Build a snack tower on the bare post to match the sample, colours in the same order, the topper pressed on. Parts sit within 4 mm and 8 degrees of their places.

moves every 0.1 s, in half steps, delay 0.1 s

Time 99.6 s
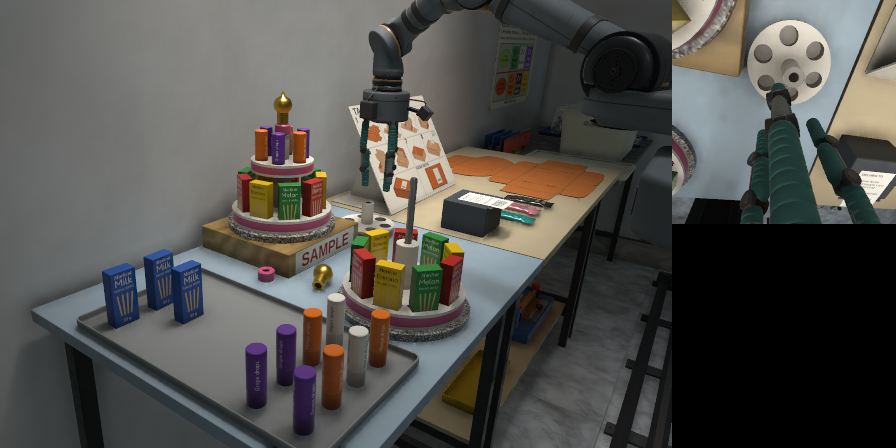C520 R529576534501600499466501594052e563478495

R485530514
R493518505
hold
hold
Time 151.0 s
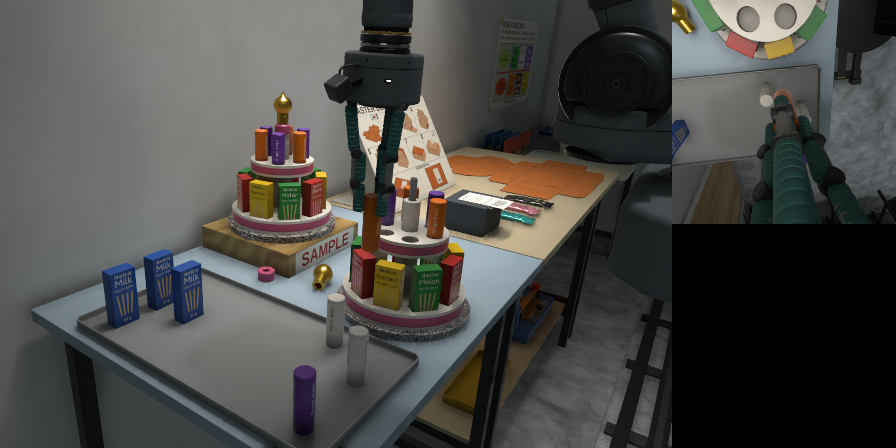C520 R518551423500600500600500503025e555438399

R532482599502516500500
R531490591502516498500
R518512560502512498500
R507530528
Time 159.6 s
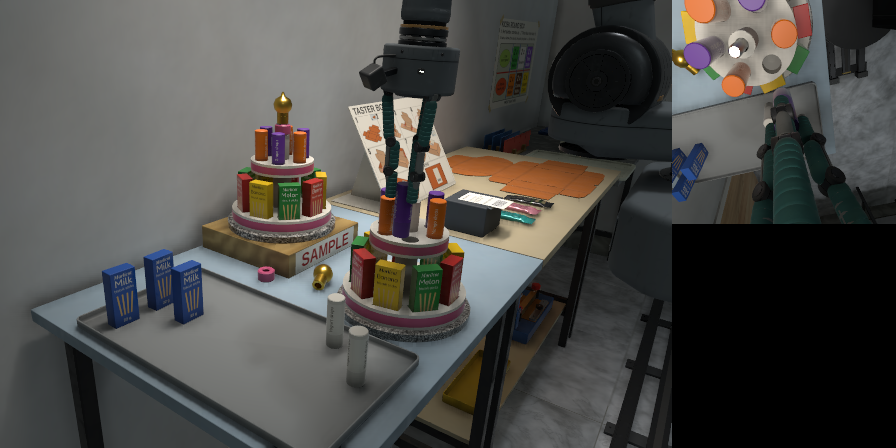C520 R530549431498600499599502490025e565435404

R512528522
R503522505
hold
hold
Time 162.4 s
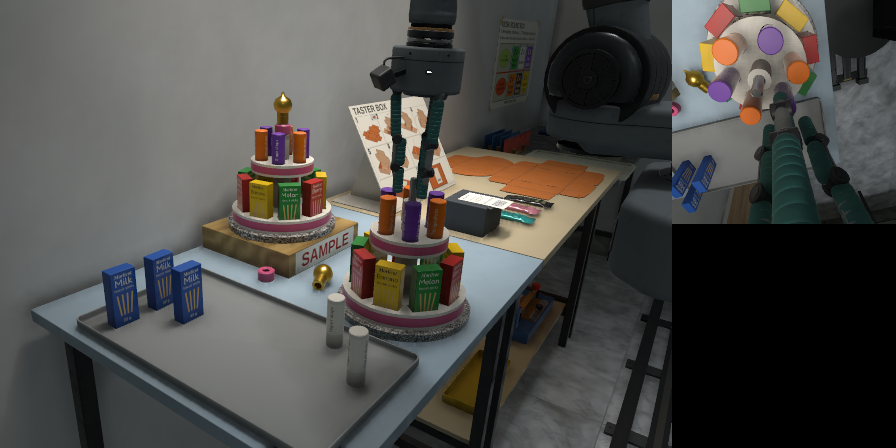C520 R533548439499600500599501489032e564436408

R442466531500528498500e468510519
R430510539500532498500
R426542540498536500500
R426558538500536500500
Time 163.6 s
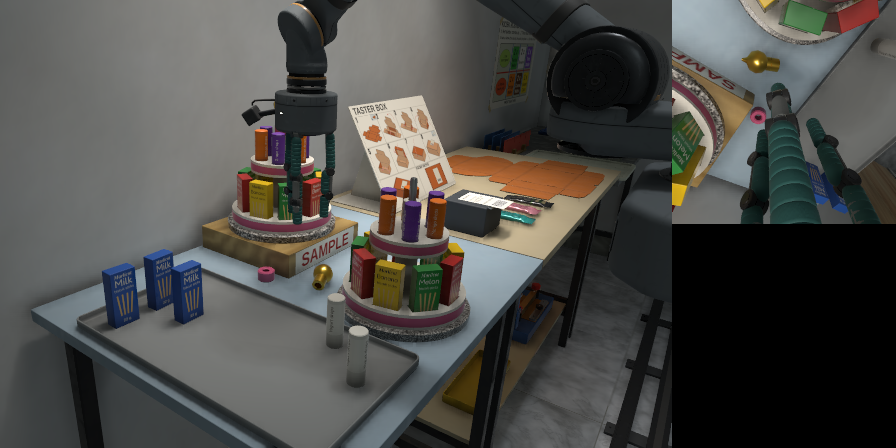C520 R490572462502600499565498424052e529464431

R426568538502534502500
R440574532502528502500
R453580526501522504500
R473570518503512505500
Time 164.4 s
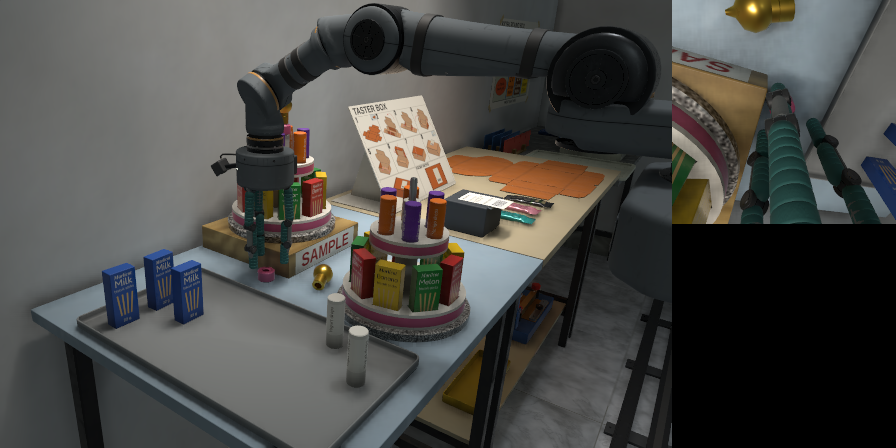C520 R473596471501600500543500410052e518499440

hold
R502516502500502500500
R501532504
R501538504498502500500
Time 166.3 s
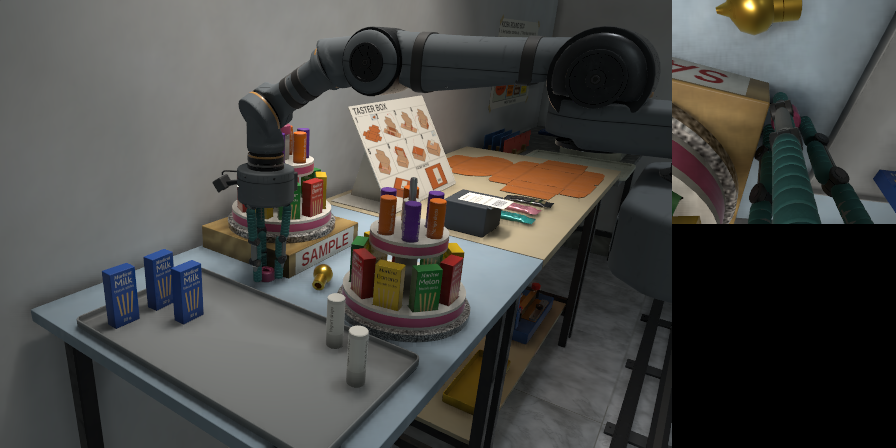C520 R473604471501600499542499409031e518506441

R500450500
R504420499
R513404496
R526396492
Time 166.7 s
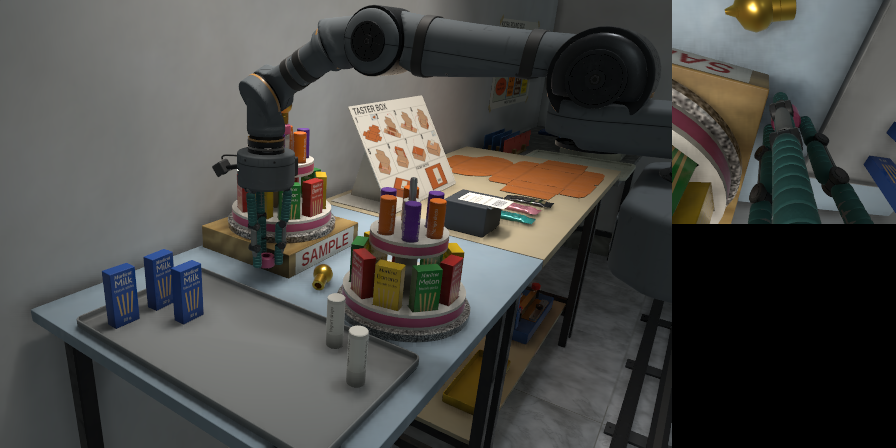C520 R474594472500600499542500409031e518497441

R539402486
R554410479
R569420475
R580430473
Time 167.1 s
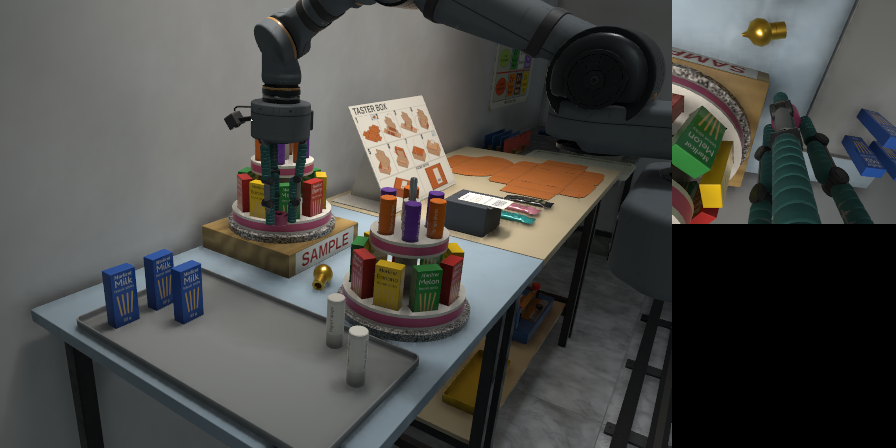C520 R481573469499600500542500409031e524474436

R586438470
R589444469
R589446469
R589444469
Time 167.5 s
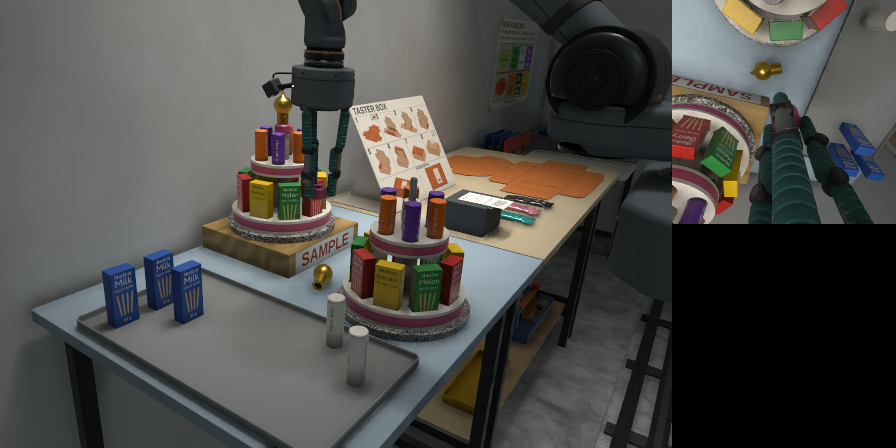C520 R499559462499600500542500409031e538455428

R589444469499498496500
R588446471
R588448471
R588454471498500498500
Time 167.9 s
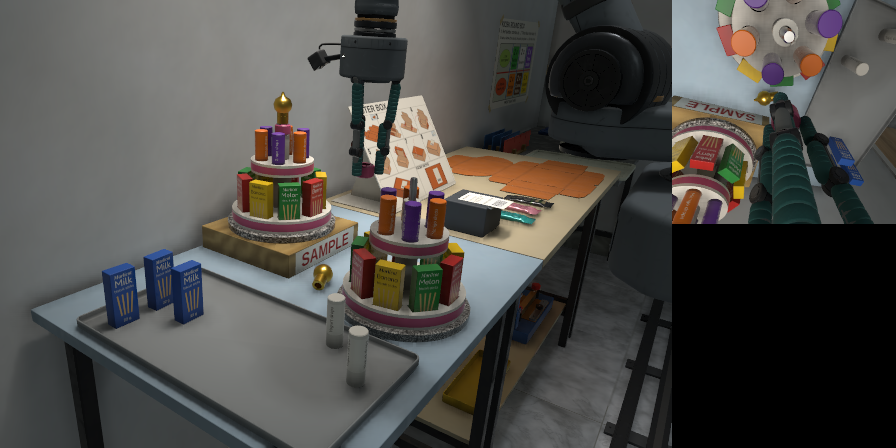C520 R518546456499600500543500410031e553442418

R584466472
R556498481
R526528492
R506528499
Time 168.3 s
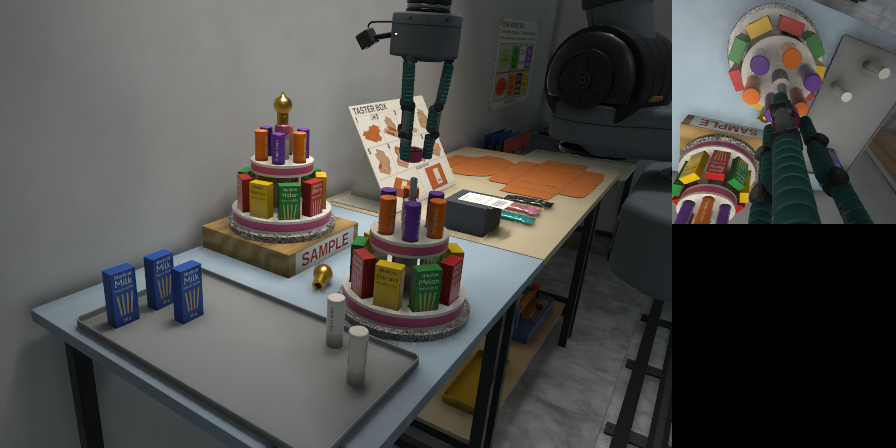C520 R535540450499600500543501410031e565436408

hold
hold
hold
hold
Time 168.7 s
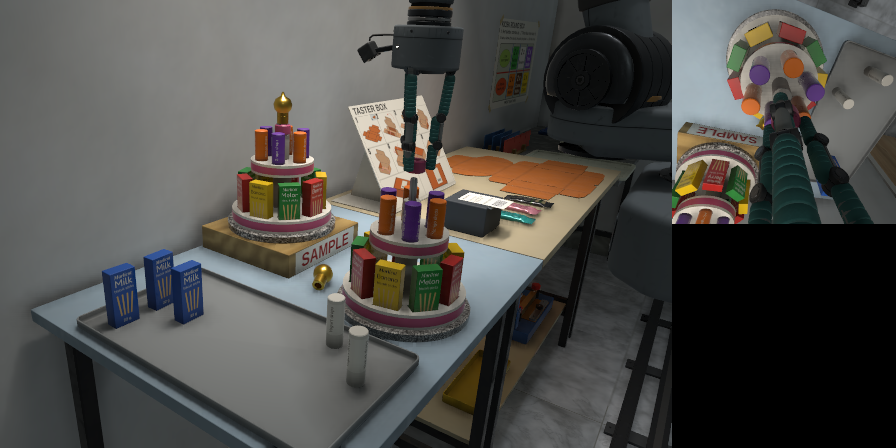C520 R535543449500600499543499410031e564437410

R498506502
R500510500
R500512498
R498510498
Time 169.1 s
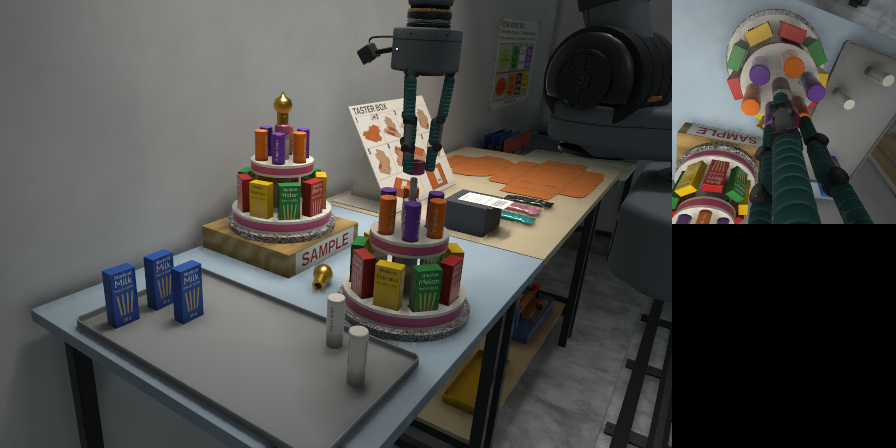C520 R535544449500600499543499410031e563437410

R498510500
R500510500
R502512502
R502512500
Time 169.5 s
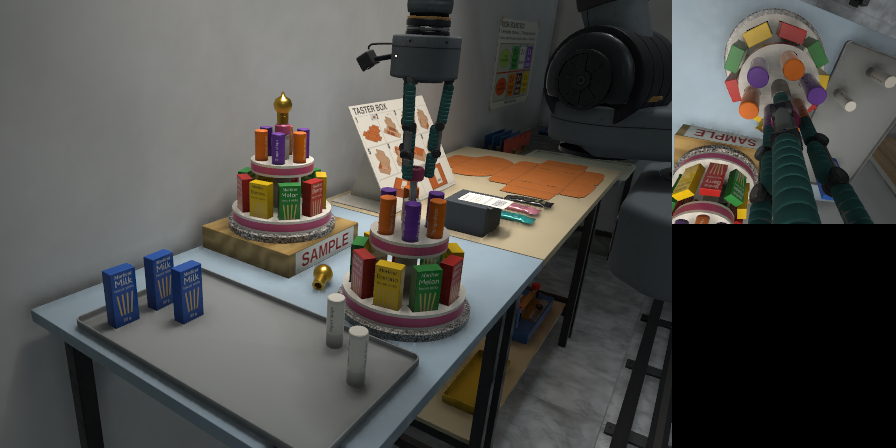C520 R535547449500600499543499410031e562437411

R500512500
R498510500
R500510500
R500510500
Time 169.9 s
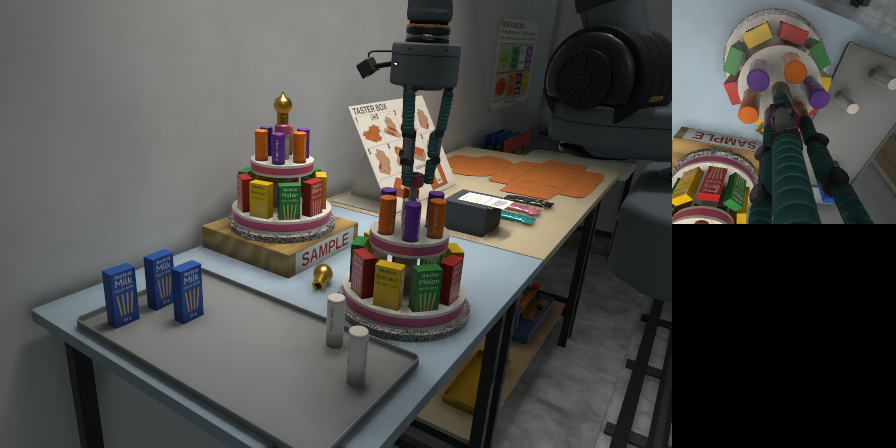C520 R535549449500600499543499410031e561438413

R500510500
R500512500
R500512500
R500510500
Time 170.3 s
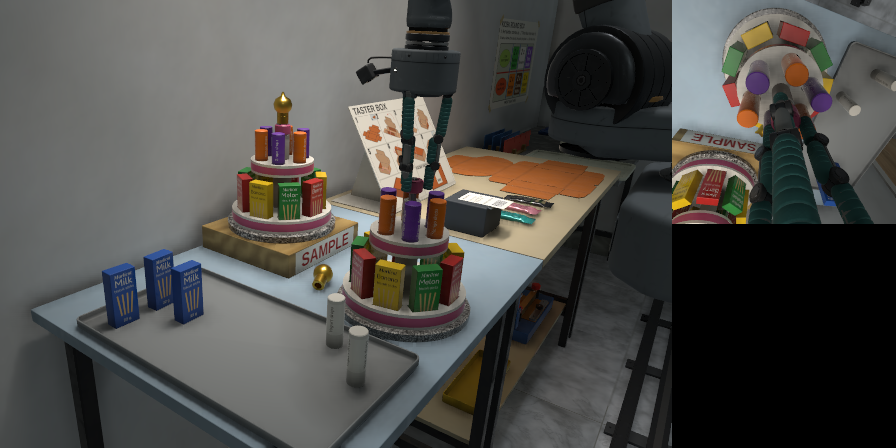C520 R535552449500600499543499410031e560439414

R500510500
R500512500
R500510500500500500510
R500506500502500500507
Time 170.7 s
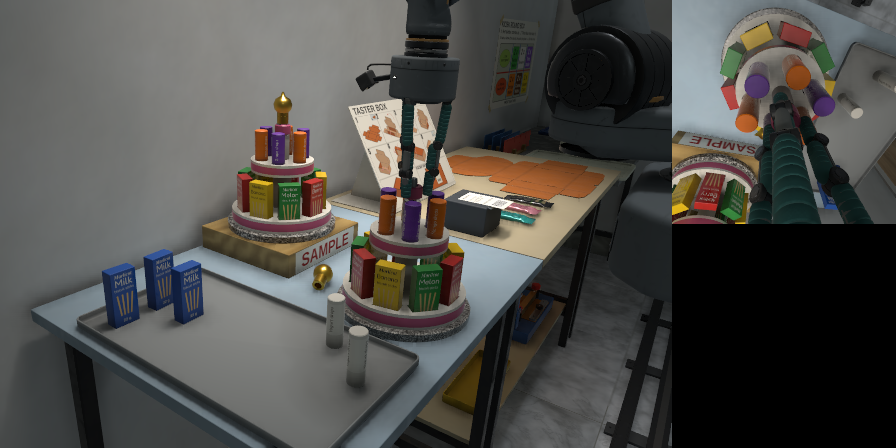C520 R535554449500600499543499410031e559439415

hold
hold
hold
hold
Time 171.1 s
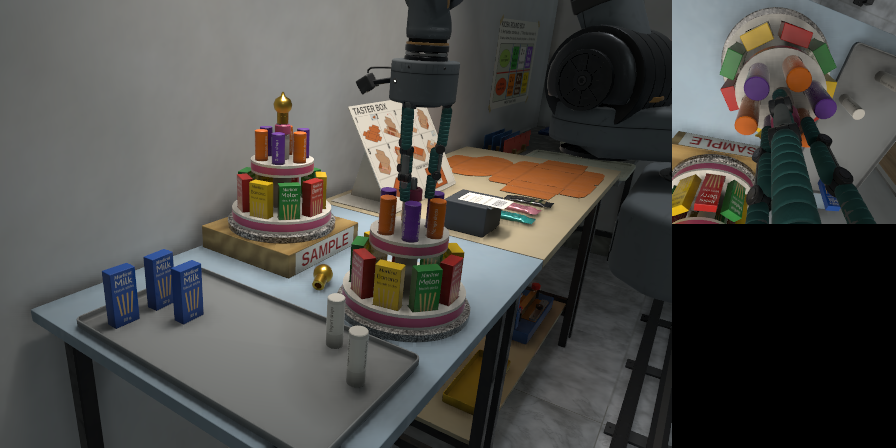C520 R535555449500600500543500410038e559439415

R498476502500498500500
R493452505500494500512
R480448513500482500500
R466456519498468500500
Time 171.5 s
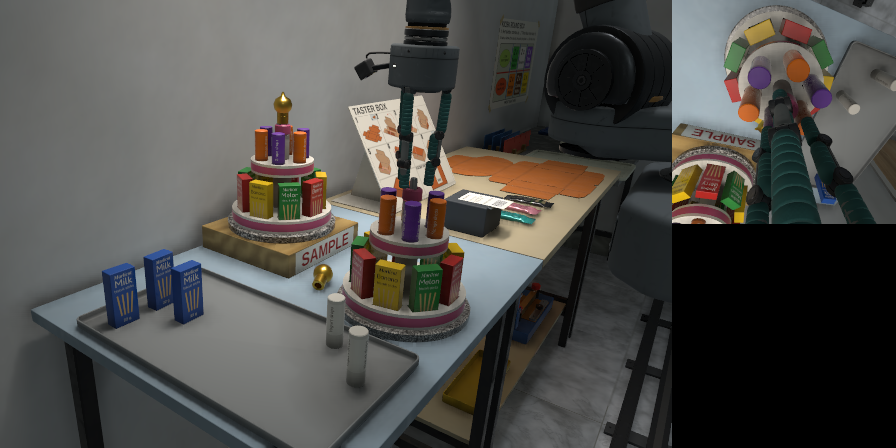C520 R534548450500600500546500411039e561438413

R459474523498462498500
R457490525500462500500
R457496525500462500500
R457498523500462500500
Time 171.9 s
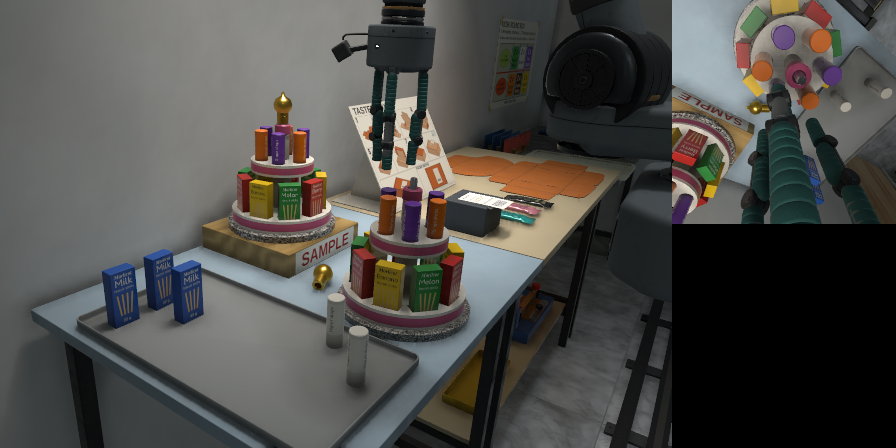C520 R525543455501600500569500427050e558439416

R457500525500462502500
R459500523500462502500
R459502523500462500500
R457504523500462500500
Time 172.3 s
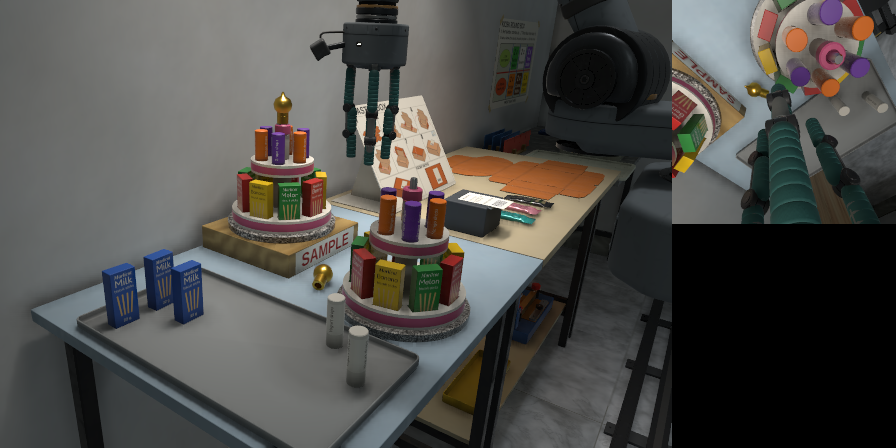C520 R516543460501600500587499450050e553442422

R457510523500464502500
R459518525500464502500
R459530525500462502500
R459544523500464502500
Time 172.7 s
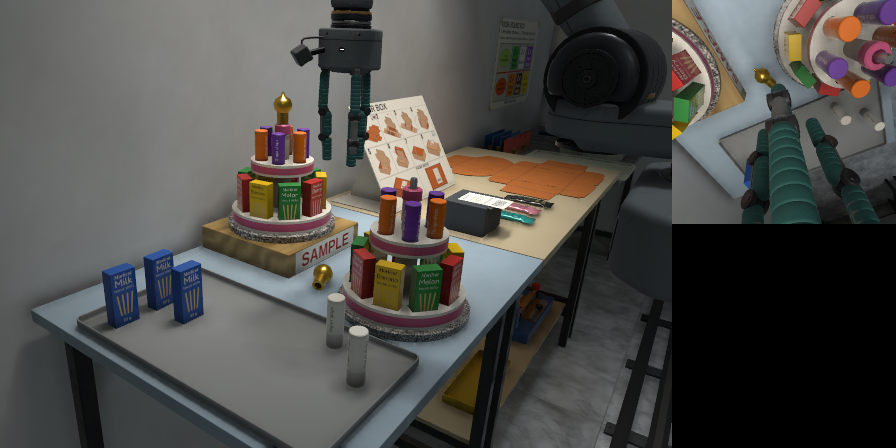C520 R507546466501600499597498477050e546447429

R466570520502470502500
R475594516502476502500
R484606507
R495608505
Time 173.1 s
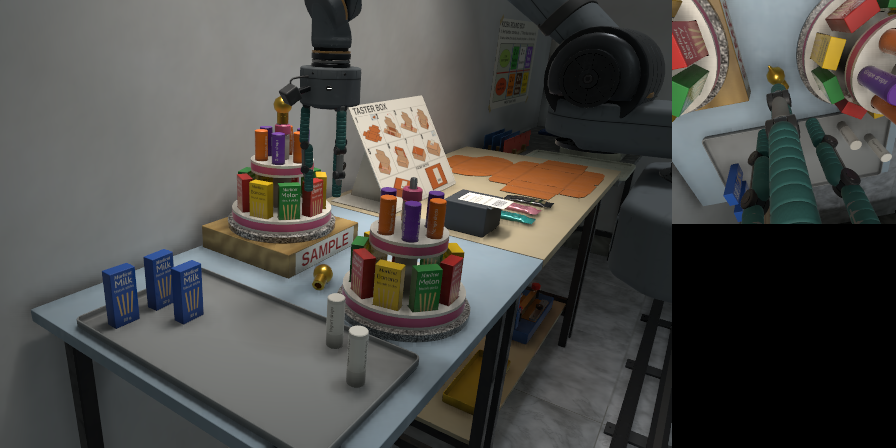C520 R500563470502600499600498498050e538457436

R500608502502500502500
R502602500
R502582500
R502558500
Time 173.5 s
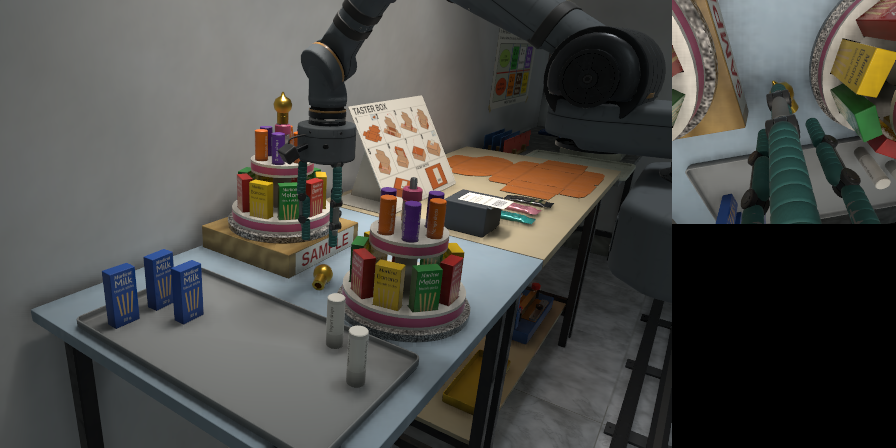C520 R500586470502600499600498499050e531469442

R500526500
R500506498
R500500498
hold
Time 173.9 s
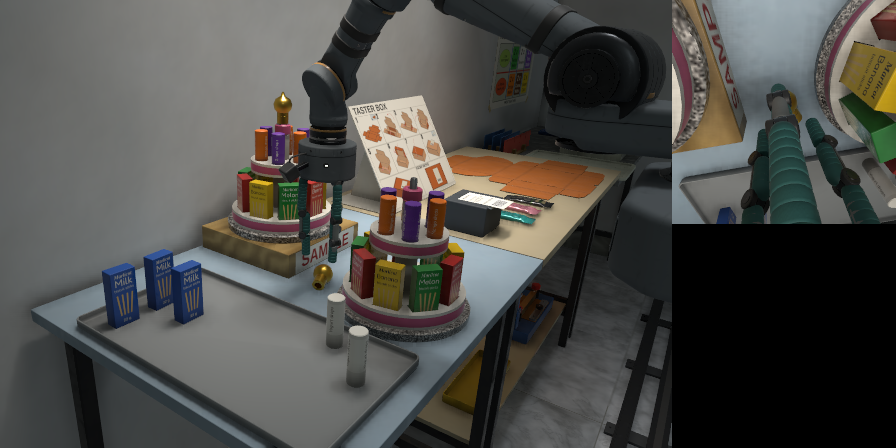C520 R500591470501600500600499499050e529474443

R500504500
R500516500
R500530500
R500540500
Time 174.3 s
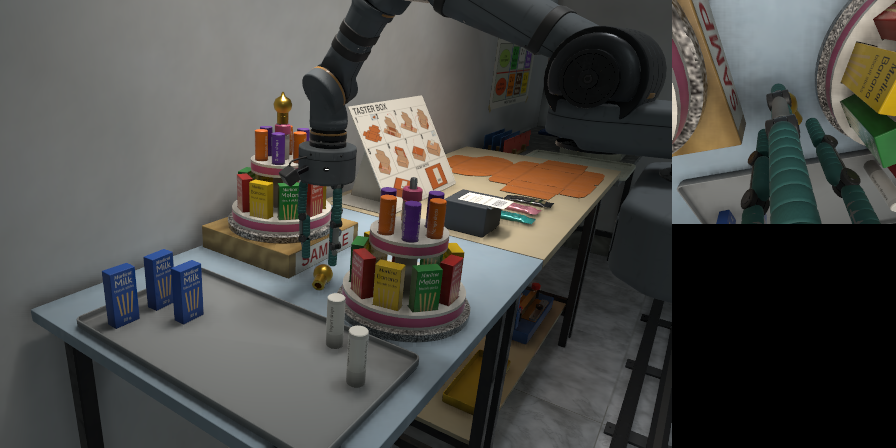C520 R500594470501600500600499498050e529475444

R500544500
R500540500
R500530500
R498516500
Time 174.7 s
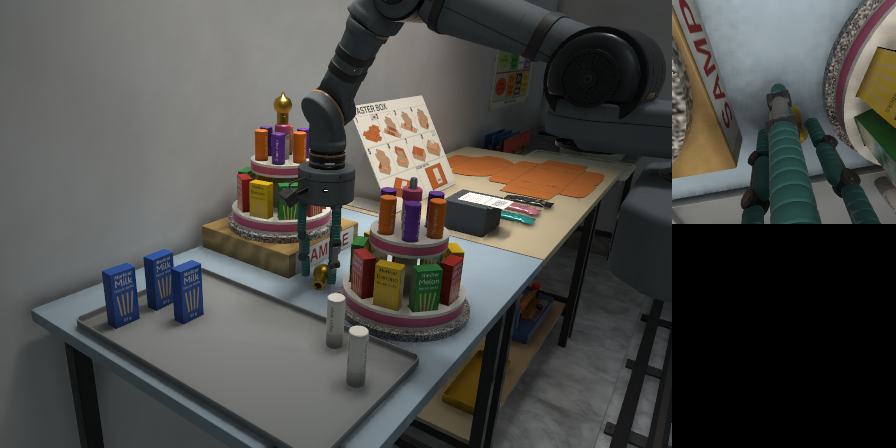C520 R500602470501600499600499499050e527482445

hold
R500500500
R500500500500500500475
R500500500
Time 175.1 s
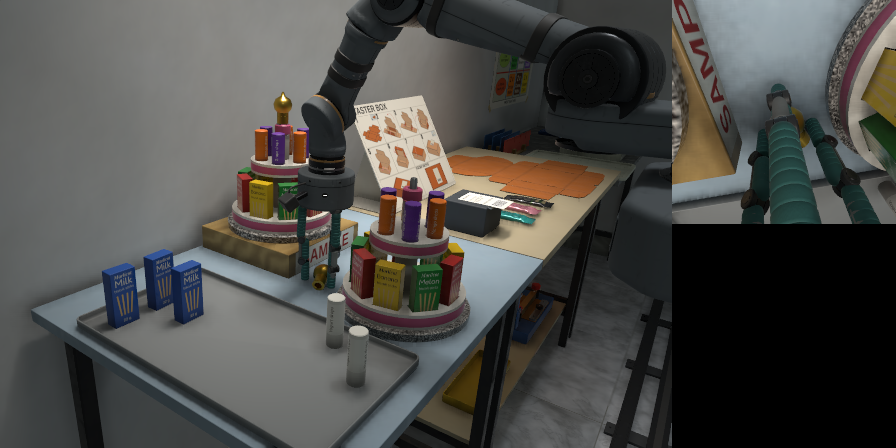C520 R500604470501600500600499499050e526483446

hold
hold
hold
hold
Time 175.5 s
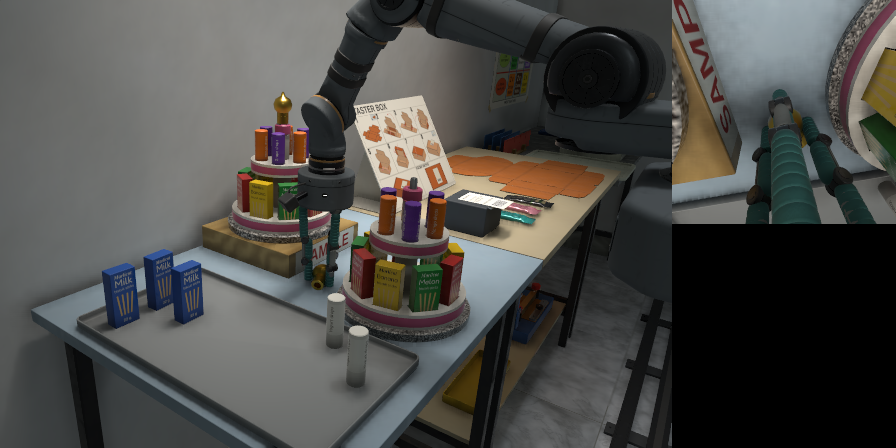C520 R500604470501600500600499499037e526483446

hold
hold
hold
hold
R500478500
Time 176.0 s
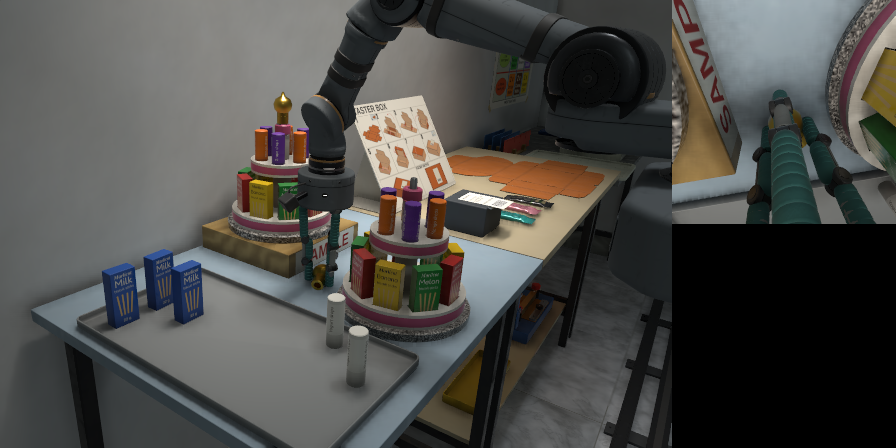C520 R500604470501600500600499499036e526483446

R500450500
R502424498
R502408498
R500398500
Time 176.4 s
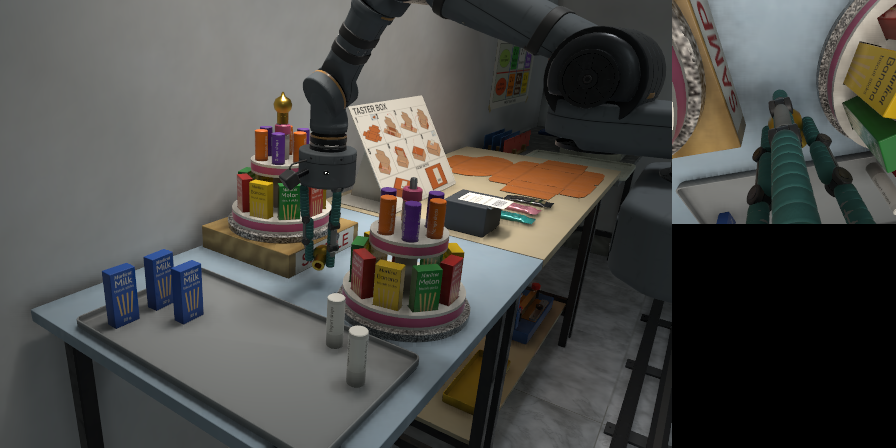C520 R500591470500600500600500498036e528475444

R500396500
R500396500
R500396500
R500394500
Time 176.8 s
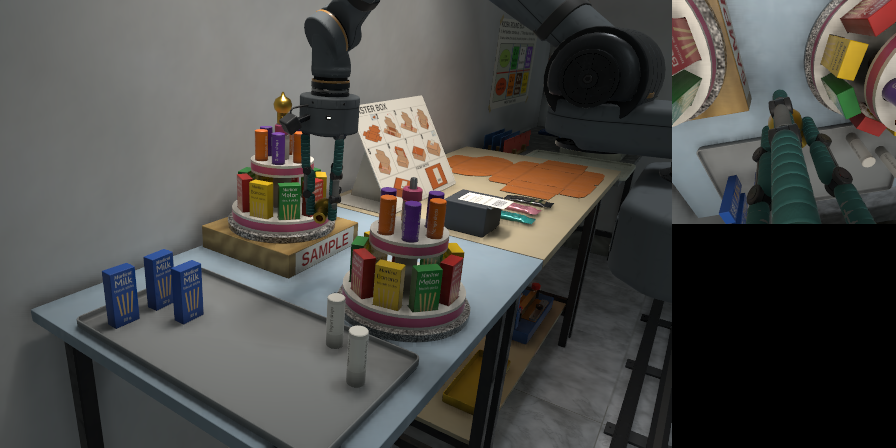C520 R500568470500600500600500498036e535461438

R500396498500500498500
R509400495509502495500
R518410491518502491500
R525432484526504488500
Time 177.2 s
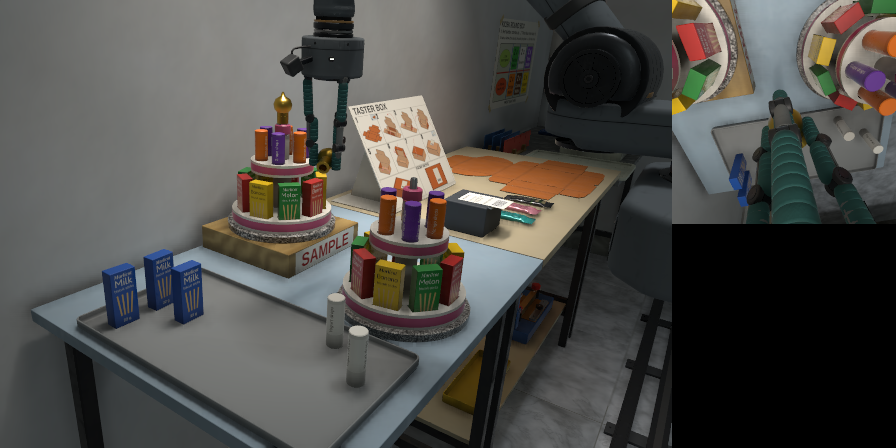C520 R502546469502600505600499497036e542451432

R531456483533504487500e512470421
R533474483535504486500
R531482483535506486500
R531490483535506486500
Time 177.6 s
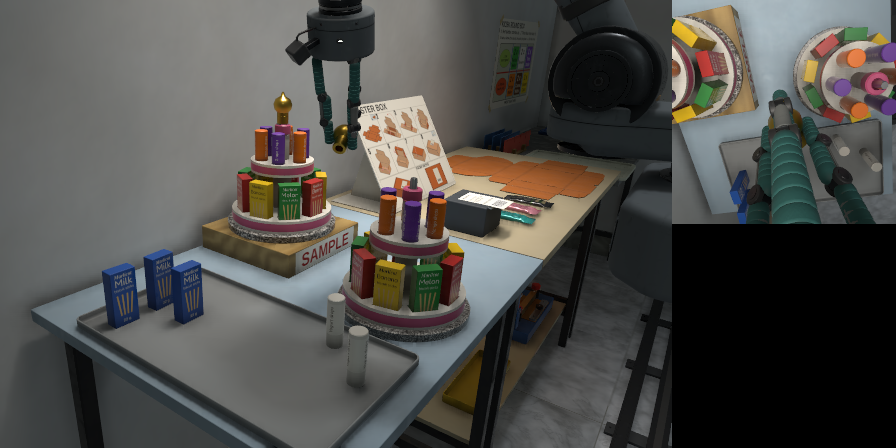C520 R508537465510595528599491493036e545444416

R533496483535504488500
R534498481535504488500
R532500481535506486500
R531504483535506486500
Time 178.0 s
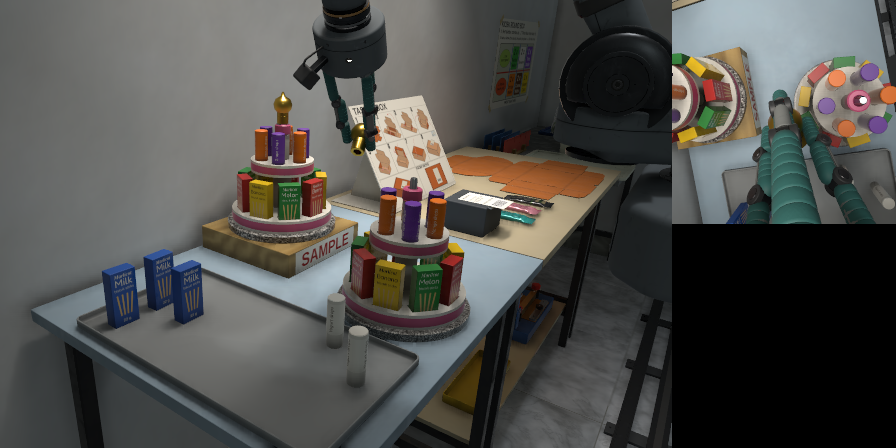C520 R515536462520584551598485487036e546442403

R531506483535504488500
R534506481535504488500
R534504481535506488500
R532504481535506488500
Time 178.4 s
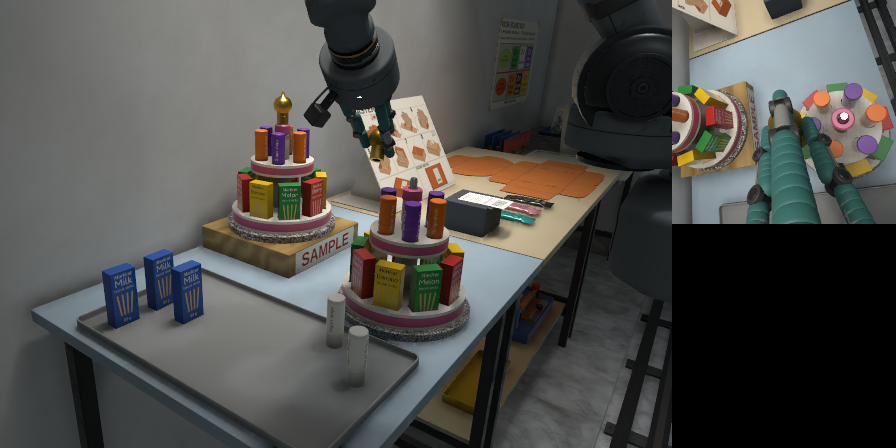C520 R522537458529566569596481479036e540444394

R532506481535504486500
R534506481535504486500
R532504481535504488500
R532502481532504489500
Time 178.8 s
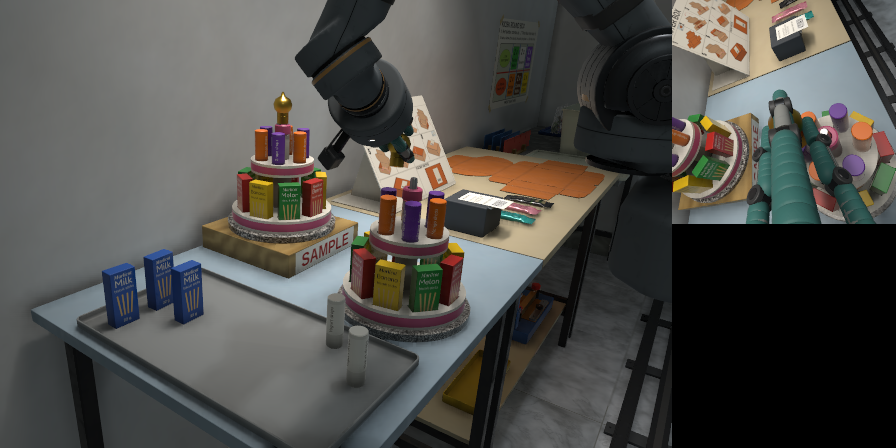C520 R529538454537543583593478470036e530452388

R530502481530504489500
R523502486524504492500
R516502491517504495500
R509502495509502497500
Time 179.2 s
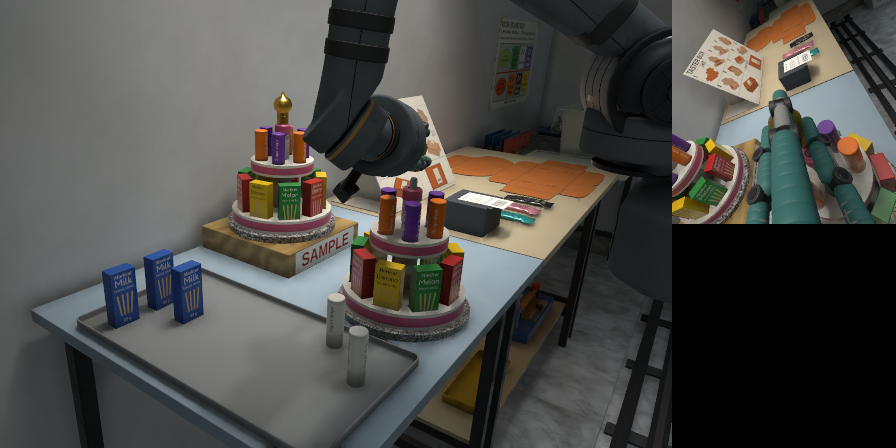C520 R535538450541522588591479463036e519463383

R502500498502500498500
hold
hold
R500502500
R500506500498500502500
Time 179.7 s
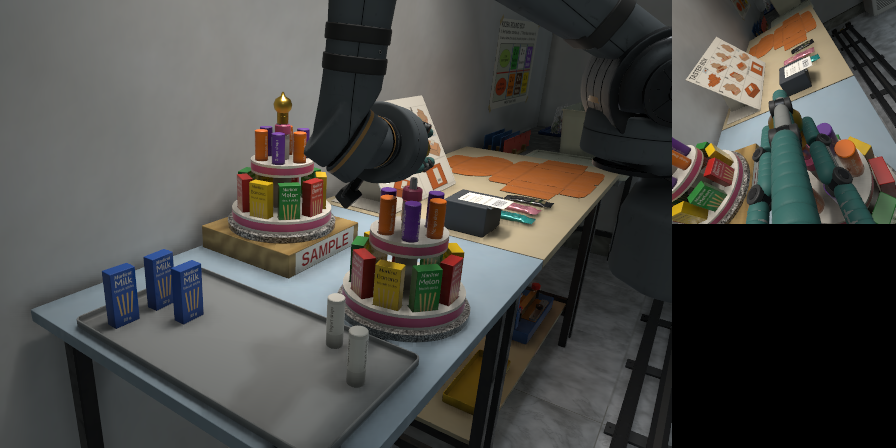C520 R536538450542520589590479462036e518466382

R498510500495500505500
R498512500495500505500
R498512500
R500512500498500502500
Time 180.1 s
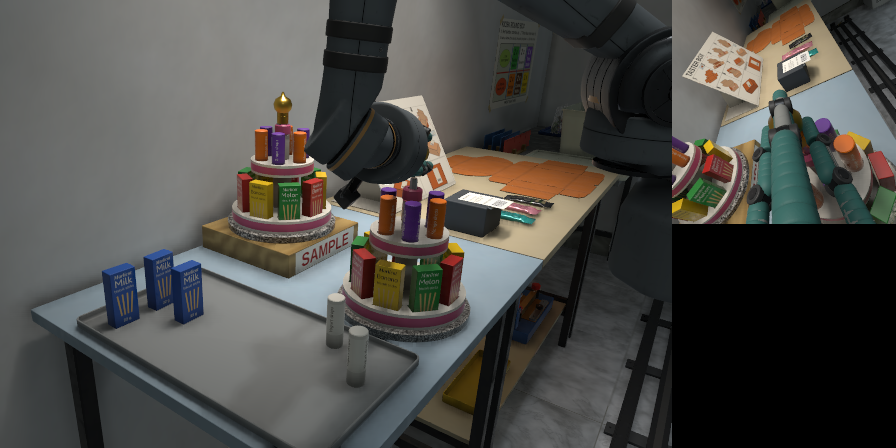C520 R535540450541523588591480463036e518465382

R500512500
R500512500
R500510500
R500510500
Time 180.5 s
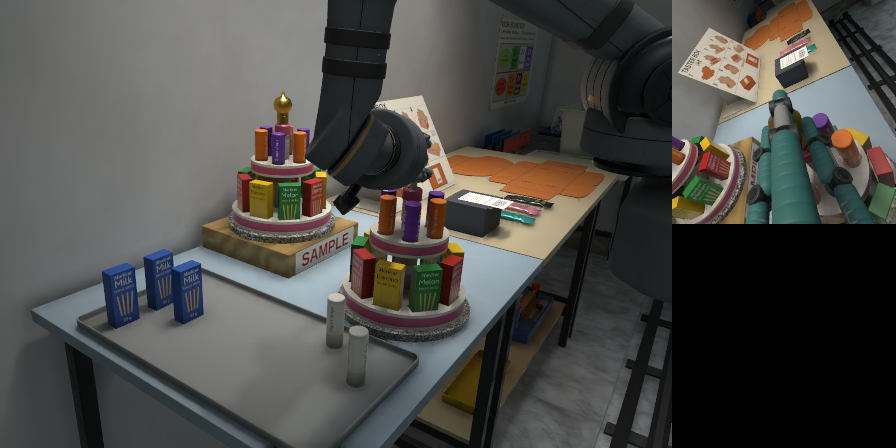C520 R535543450541524588591481463036e517467382

R500510500
R500506500
hold
hold
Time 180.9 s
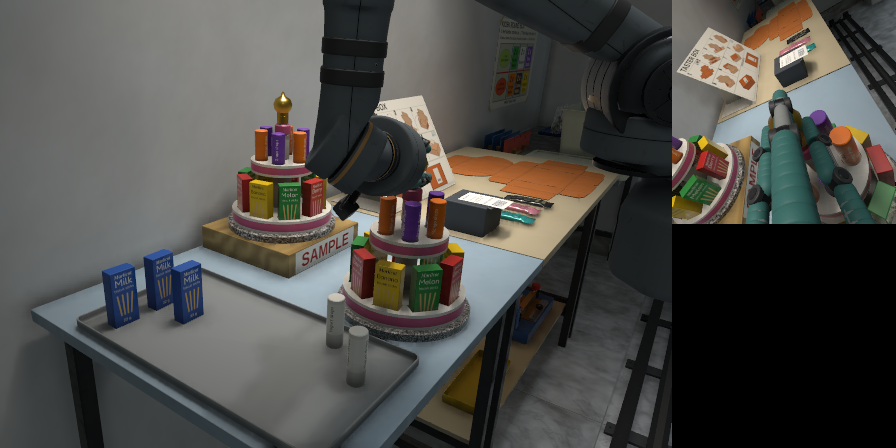C520 R535544450541524588591481463036e516469383

R500504500
R500508500
R500510500
R500512500
R500512500
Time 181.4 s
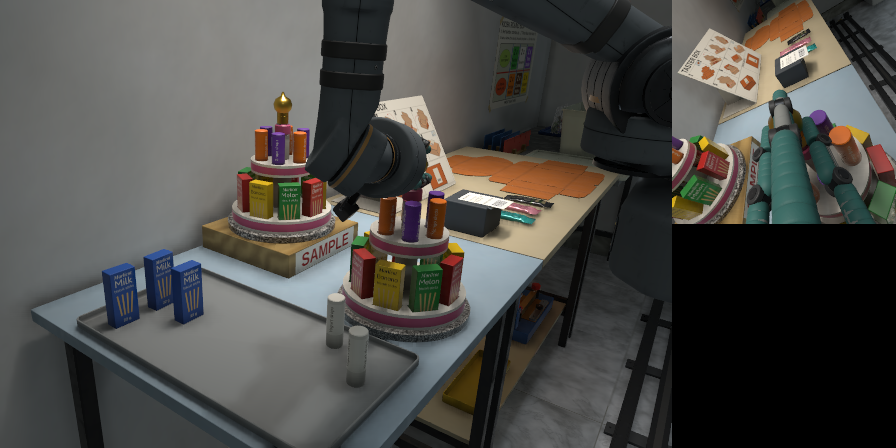C520 R535544450541523588591481463036e515470383

R500514500
hold
hold
R500510500
R500506500
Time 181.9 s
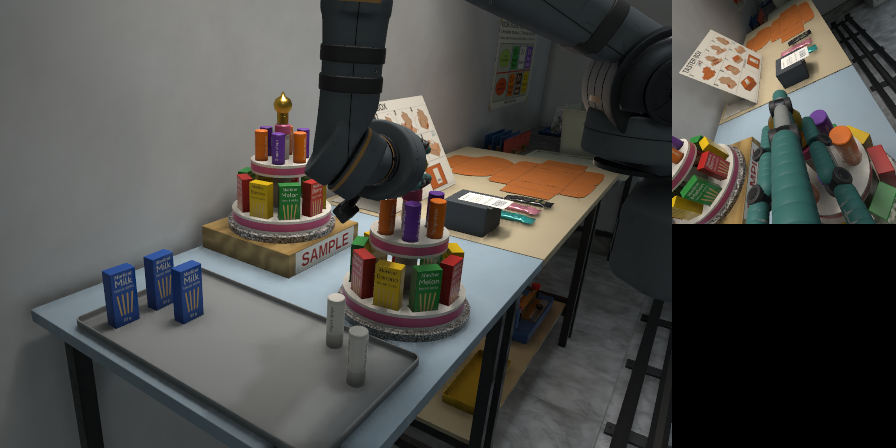C520 R535545450541522589591481463036e515470382

R500502500
R500498500
hold
hold
